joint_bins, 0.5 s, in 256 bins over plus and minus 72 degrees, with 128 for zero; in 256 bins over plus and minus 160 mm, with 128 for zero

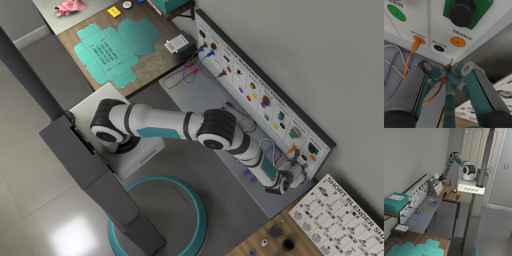R joints 56 70 85 -85 -37 162, 551 -457 205, 72 1 -70, -39 -82 -42, 6, tips 0 -10 142, 7 -2 141, 5 8 142, -4 13 144, -12 -9 144. Torso joints 956. Base. Camera -69 -649 1692, 25 38 -89, 75 -66 -7

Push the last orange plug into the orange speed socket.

127 129 123 122 127 133 0 128 128 128 128 128 128 128 128 128 128 128 128 129 127 128 128 128 128 128
